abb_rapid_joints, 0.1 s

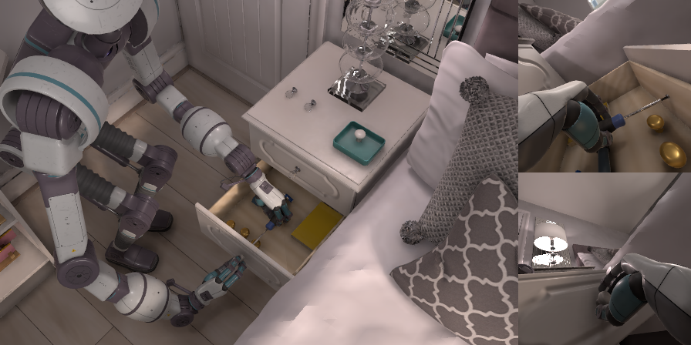R joints 33 24 -35 51 9 82 61, 493 -169 360, 45 89 0, 59 -31 74, 27, tips 22 32 153, 34 79 154, 9 80 155. L joints 28 17 -29 103 1 -36 13, 589 22 374, 23 -11 -97, -88 39 -26, 25, tips 20 -34 153, 32 -77 154, 9 -80 154. Torso joints 269. Base. Camera 793 -895 2018, -15 55 -82, 97 23 -3
T_ROB_R: MoveAbsJ [32.6,23.6,-34.8,51.4,9.3,81.6,61.2], vmax, fine, tool0;
T_ROB_R: g_MoveTo 26.9;
T_ROB_R: Set_thumb [21.7,32.2,152.9];
T_ROB_R: Set_index [34.4,79.0,154.0];
T_ROB_R: Set_middle [8.7,80.0,155.1];
T_ROB_L: MoveAbsJ [28.5,17.1,-29.3,103.0,1.1,-36.0,12.8], vmax, fine, tool0;
T_ROB_L: g_MoveTo 24.8;
T_ROB_L: Set_thumb [20.3,-33.6,153.2];
T_ROB_L: Set_index [32.5,-77.4,154.4];
T_ROB_L: Set_middle [8.8,-80.1,154.1];
Set_torso [269.4];
Set_base [0.0,0.0,0.0];

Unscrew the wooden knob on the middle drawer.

T_ROB_R: MoveAbsJ [25.9,28.5,-36.2,66.1,20.3,60.6,74.9], vmax, fine, tool0;
T_ROB_R: g_MoveTo 41.7;
T_ROB_R: Set_thumb [21.6,25.4,152.8];
T_ROB_R: Set_index [34.4,86.8,154.0];
T_ROB_R: Set_middle [8.7,90.1,154.1];
T_ROB_L: MoveAbsJ [28.5,17.0,-29.4,103.1,1.1,-36.1,12.8], vmax, fine, tool0;
T_ROB_L: g_MoveTo 10.1;
T_ROB_L: Set_thumb [25.5,-72.6,138.2];
T_ROB_L: Set_index [30.6,-60.4,148.4];
T_ROB_L: Set_middle [7.9,-62.2,146.3];
Set_base [0.1,0.0,0.0];
